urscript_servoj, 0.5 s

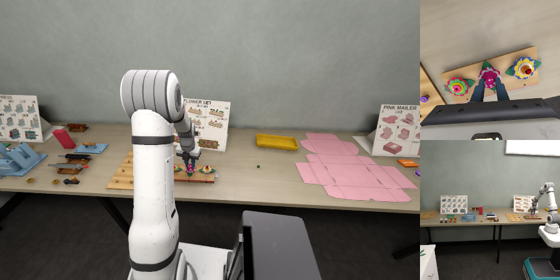R joints 84 27 114 0 39 13, 109 -472 65, 0 1 -100, -99 13 0, 24. Torso joints 442. Base. Head -82 39. Camera -65 65 684, 10 -77 -63, -99 -13 0
servoj([1.4662, 0.4689, 1.9917, -0.0043, 0.6889, 0.2352])
rq_move(200)
set_torso([0.442])
set_base([0.000, 0.000, 0.0000])
set_head([-1.4394, 0.6834])

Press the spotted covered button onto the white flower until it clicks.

servoj([1.4661, 0.4811, 1.9952, -0.0041, 0.6730, 0.2359])
rq_move(254)
set_base([0.000, 0.000, 0.0005])
